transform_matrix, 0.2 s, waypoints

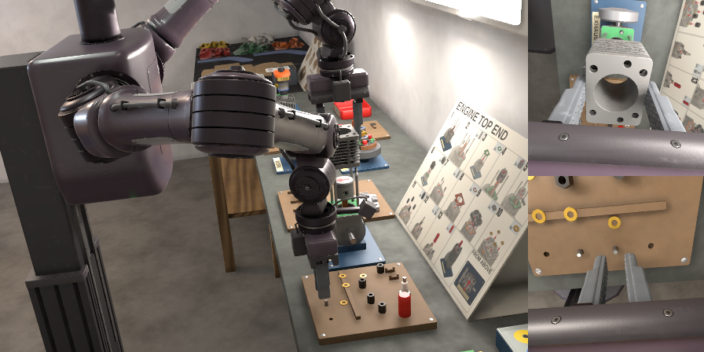R 389 -211 42, 1 0 -100, 1 -100 0, 18. L 476 3 248, 0 0 -100, 100 1 0, 57. Base. Camera 278 -1108 630, 3 93 -38, 99 -8 -11
right matrix: 1.000 0.014 0.006 0.389 0.014 -1.000 -0.001 -0.211 0.006 0.001 -1.000 0.042; gripper: 0.018
left matrix: -0.012 1.000 0.002 0.476 1.000 0.012 -0.001 0.003 -0.001 0.002 -1.000 0.248; gripper: 0.057
base: 0.000 0.000 0.000

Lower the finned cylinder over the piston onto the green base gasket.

right matrix: 1.000 0.013 0.006 0.389 0.013 -1.000 -0.001 -0.212 0.006 0.002 -1.000 0.043
left matrix: -0.016 1.000 -0.003 0.477 1.000 0.016 0.002 0.003 0.002 -0.003 -1.000 0.239; gripper: 0.048
